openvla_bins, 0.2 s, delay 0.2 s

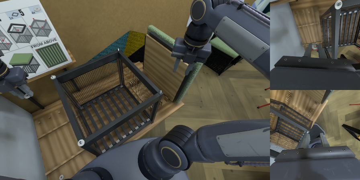R 182 -79 489, -1 55 83, 95 26 -16, 36. L -447 18 506, 0 58 82, 94 -28 20, 22. Base. Camera 881, 0 -58 -82

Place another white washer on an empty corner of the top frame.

129 128 129 128 128 128 83 129 127 128 128 128 128 38 133 99 133
